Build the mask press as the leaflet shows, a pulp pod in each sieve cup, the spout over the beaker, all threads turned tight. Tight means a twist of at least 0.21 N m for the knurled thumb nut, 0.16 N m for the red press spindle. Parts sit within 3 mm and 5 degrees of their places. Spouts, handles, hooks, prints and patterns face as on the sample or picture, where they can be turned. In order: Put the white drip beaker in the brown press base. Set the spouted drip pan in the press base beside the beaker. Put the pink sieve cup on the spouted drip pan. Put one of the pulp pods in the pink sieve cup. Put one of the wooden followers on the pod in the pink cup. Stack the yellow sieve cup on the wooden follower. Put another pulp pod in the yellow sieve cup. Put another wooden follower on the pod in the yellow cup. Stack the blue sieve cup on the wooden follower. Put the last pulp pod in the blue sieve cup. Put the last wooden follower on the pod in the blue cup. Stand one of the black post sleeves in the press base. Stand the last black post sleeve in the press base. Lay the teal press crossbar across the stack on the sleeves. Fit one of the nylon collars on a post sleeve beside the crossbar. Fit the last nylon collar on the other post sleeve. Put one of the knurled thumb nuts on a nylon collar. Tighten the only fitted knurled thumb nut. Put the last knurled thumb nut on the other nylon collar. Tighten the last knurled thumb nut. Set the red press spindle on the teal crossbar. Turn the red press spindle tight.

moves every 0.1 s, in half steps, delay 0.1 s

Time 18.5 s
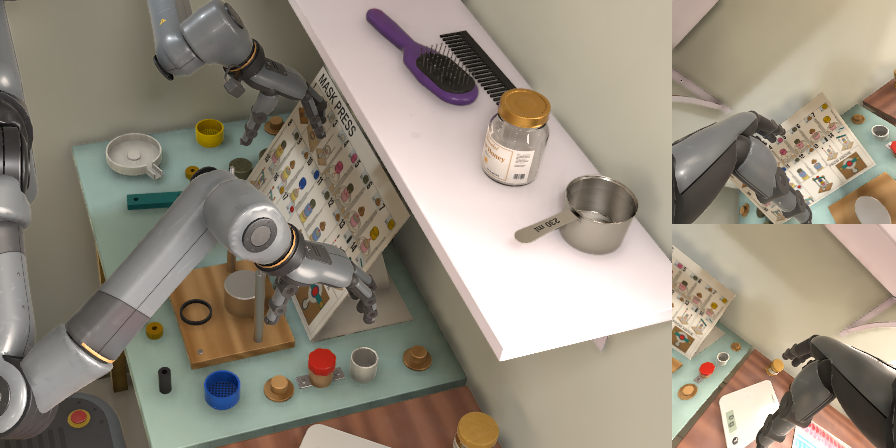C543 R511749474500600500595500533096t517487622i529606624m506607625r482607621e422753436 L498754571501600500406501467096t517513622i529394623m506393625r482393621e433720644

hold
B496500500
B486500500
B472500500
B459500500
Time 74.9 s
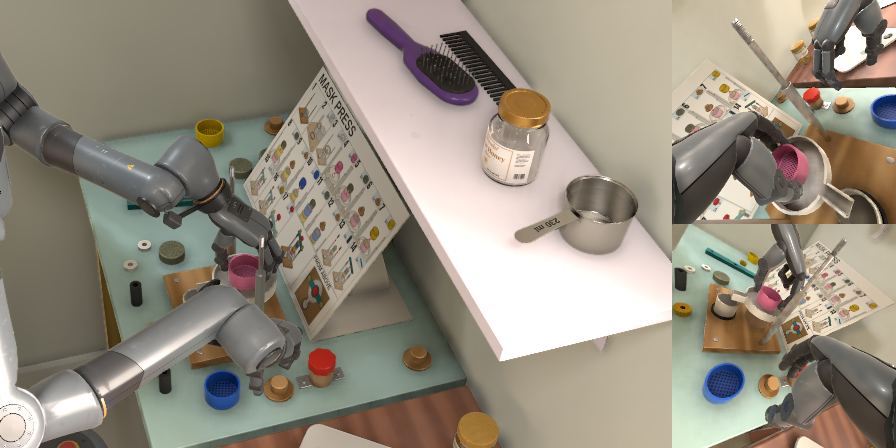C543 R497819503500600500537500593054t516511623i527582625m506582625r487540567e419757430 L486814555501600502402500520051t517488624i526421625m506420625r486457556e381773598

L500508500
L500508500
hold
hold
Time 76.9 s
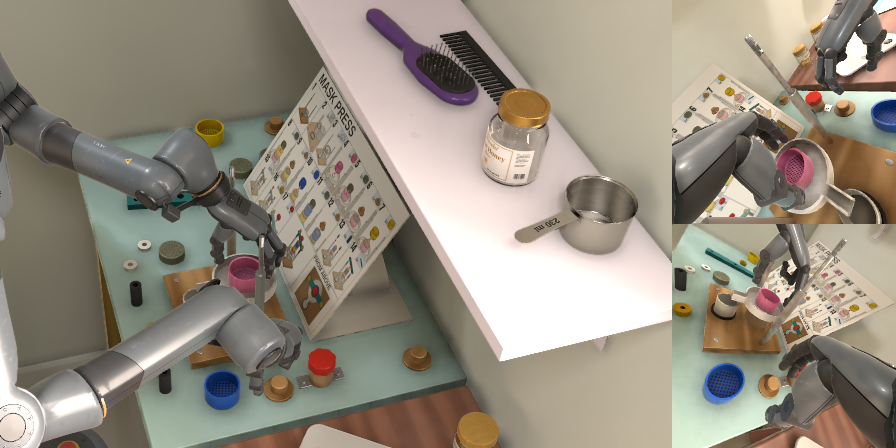C543 R497819503500600500537500593054t516511623i527582625m506582625r487540567e419757430 L485811555501600502402501520069t517496624i527411625m506411625r487460566e380773598

L419488513498472499500
L404506513500468500500
L397514515500464500500
L396520517502464501500
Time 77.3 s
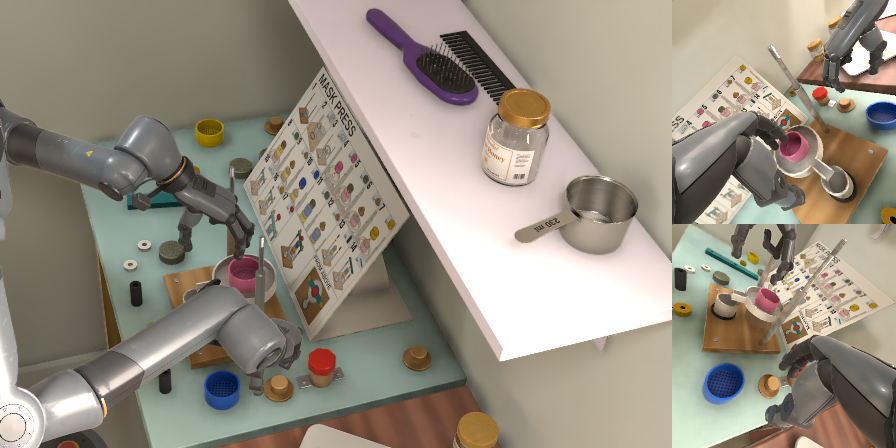C543 R497819503500600500537500593054t516511623i527582625m506582625r487540567e419757430 L469805557501600500400501501069t517496624i527411625m506411625r487460567e364775596

L400520518501464503500e396480484
L411518523499466502500
L427516531500468500500
L449512542502470501500
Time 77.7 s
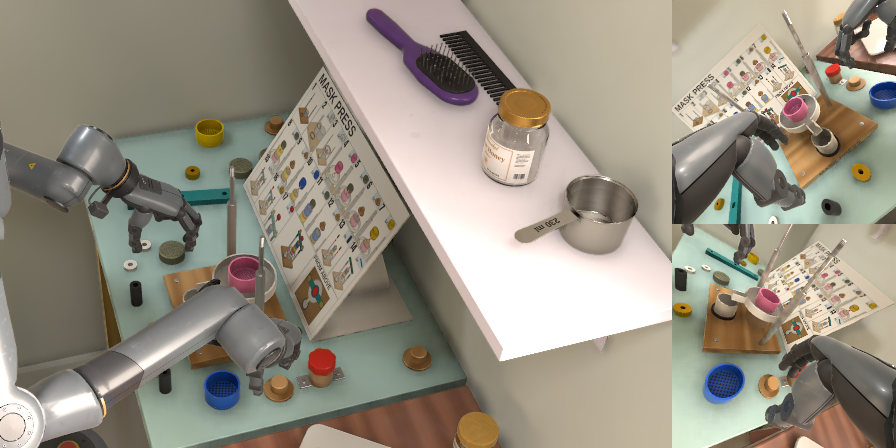C543 R497819503500600500537500593054t516511623i527582625m506582625r487540567e419757430 L448809561501600500403501475069t517496624i527411625m506411625r487460567e342771592

L471508551502472501500
L493506562501476503500
L511504569499478502500
L532498577500480500500e523510511
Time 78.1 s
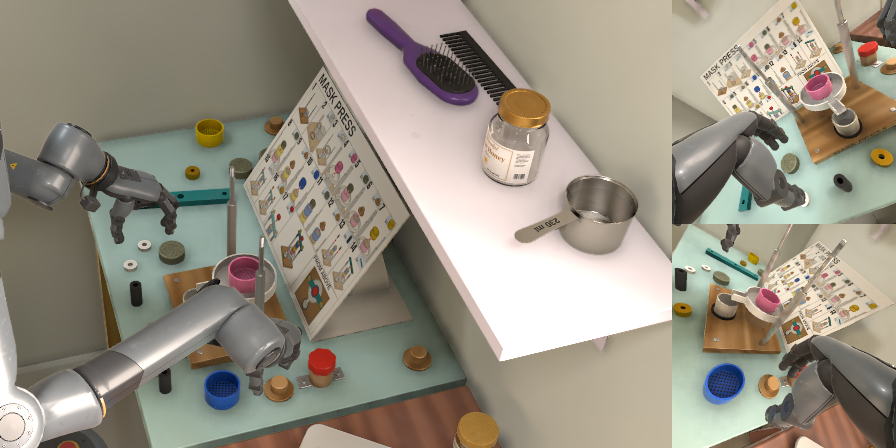C543 R497819503500600500537500593054t516511623i527582625m506582625r487540567e419757430 L441811572501600500410501455069t517496624i527411625m506411625r487460567e333767590

L546496585500482500500e540516518
L552494590502484501500
L557494589502486501500
L557494589500484500500
